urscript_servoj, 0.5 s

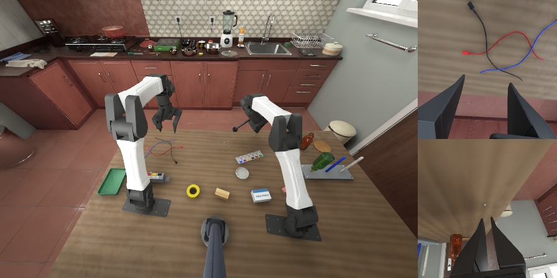R joints 20 55 46 77 129 86, 547 -197 33, 24 -58 -78, 92 40 -1, 13. L joints 1 25 73 82 90 1, 398 296 121, -1 0 -100, 0 100 0, 75. Camera -83 11 643, 65 9 -75, 14 -99 0
servoj([0.3551, 0.9598, 0.8090, 1.3403, 2.2490, 1.5040]) # right
rq_move(211) # right
servoj([0.0117, 0.4449, 1.2821, 1.4260, 1.5725, 0.0142]) # left
rq_move(0) # left

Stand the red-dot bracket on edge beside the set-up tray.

servoj([0.3720, 1.0253, 0.7548, 1.3862, 2.2489, 1.5740]) # right
